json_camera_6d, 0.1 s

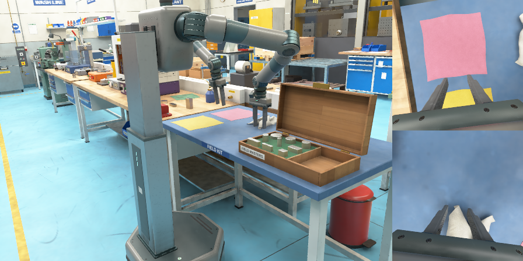R 369 -29 1877, 5 95 30, -62 -21 76, 55. L 162 -182 2140, 18 92 36, 53 22 -82, 55. Base. Camera 566, -5 -95 -30
{"right": {"position": [0.369, -0.029, 1.877], "rotation": [-0.784, 0.220, -0.580, -0.619, -0.209, 0.757], "gripper": 0.055}, "left": {"position": [0.162, -0.182, 2.140], "rotation": [0.826, -0.338, 0.450, 0.535, 0.219, -0.816], "gripper": 0.055}, "base": [0.000, 0.000, 0.000]}

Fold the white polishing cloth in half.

{"right": {"position": [0.369, -0.027, 1.877], "rotation": [-0.785, 0.222, -0.579, -0.618, -0.209, 0.758], "gripper": 0.055}, "left": {"position": [0.162, -0.182, 2.140], "rotation": [0.826, -0.338, 0.450, 0.535, 0.219, -0.816], "gripper": 0.055}, "base": [0.000, 0.000, 0.000]}
